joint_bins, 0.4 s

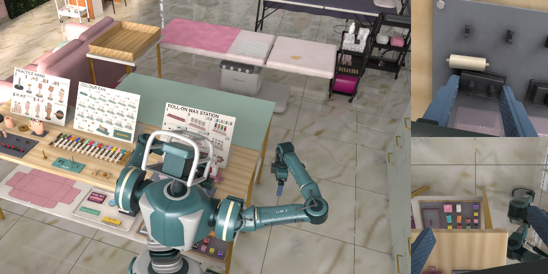R joints 141 72 -125 112 -72 99 -66, 377 -358 242, 0 -2 -100, -97 -23 0, 110. L joints 87 16 -104 102 -95 76 81, 386 9 18, -1 0 -100, 10 100 0, 47. Torso joints 352. Base. Camera -857 -374 1466, 74 23 -63, 32 -95 4

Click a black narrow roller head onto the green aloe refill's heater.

128 128 128 128 128 128 128 255 133 129 132 131 133 132 128 90 128 128 128 128
